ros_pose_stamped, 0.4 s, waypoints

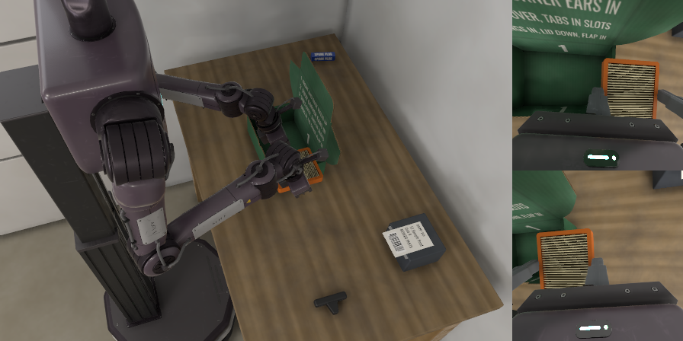R 457 -100 134, 36 12 -92, 5 -99 -11, 0. L 457 31 132, 37 -12 -92, -4 -99 11, 0. Base. Camera 122 -736 1235, 17 54 -82, 95 -30 0
right_pose: {position: {x: 0.4569, y: -0.1003, z: 0.1340}, orientation: {x: -0.981, y: -0.012, z: -0.186, w: 0.059}}
right_gripper: {position: 0.0000}
left_pose: {position: {x: 0.4566, y: 0.0314, z: 0.1317}, orientation: {x: 0.980, y: -0.008, z: 0.189, w: 0.058}}
left_gripper: {position: 0.0000}
base: {forward: 0.0000, left: 0.0000, turn_left: 0.000}

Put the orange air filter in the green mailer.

right_pose: {position: {x: 0.4590, y: -0.0225, z: 0.1348}, orientation: {x: -0.980, y: -0.015, z: -0.189, w: 0.066}}
right_gripper: {position: 0.0002}
left_pose: {position: {x: 0.4583, y: 0.1023, z: 0.1335}, orientation: {x: 0.980, y: -0.007, z: 0.187, w: 0.062}}
